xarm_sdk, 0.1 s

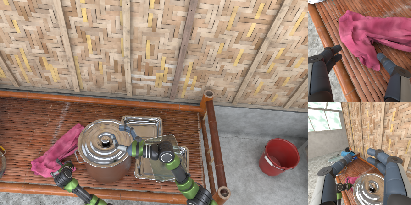R 450 495 694, 59 81 4, 81 -59 0, 35, tips 0 -27 146, 12 26 147, -12 26 146. L 499 886 104, 31 55 -77, 83 -55 -6, 84, tips 0 51 146, 12 -50 147, -12 -50 147. Camera -176 384 1783, 60 -3 -80, 4 -100 7
right.set_servo_cartesian([450.1, 495.2, 694.1, -5.4, -87.7, -120.9])
right.set_gripper_position(238)
right.move_thumb(0.0, -26.7, 145.8)
right.move_index(11.5, 25.8, 146.9)
right.move_middle(-11.5, 25.5, 146.2)
left.set_servo_cartesian([498.7, 885.6, 104.0, -175.4, -39.1, 53.6])
left.set_gripper_position(568)
left.move_thumb(0.0, 51.0, 145.7)
left.move_index(11.5, -50.3, 146.9)
left.move_middle(-11.5, -50.4, 146.6)

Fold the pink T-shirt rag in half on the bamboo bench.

right.set_servo_cartesian([450.1, 495.3, 694.1, -5.5, -87.7, -120.8])
right.set_gripper_position(235)
right.move_thumb(0.0, -26.4, 145.7)
right.move_index(11.5, 26.5, 146.6)
right.move_middle(-11.5, 25.8, 146.6)
left.set_servo_cartesian([519.7, 871.9, 75.0, -176.1, -34.6, 57.5])
left.set_gripper_position(571)
left.move_thumb(0.0, 51.3, 145.6)
left.move_index(11.5, -50.1, 146.6)
left.move_middle(-11.5, -50.9, 146.4)
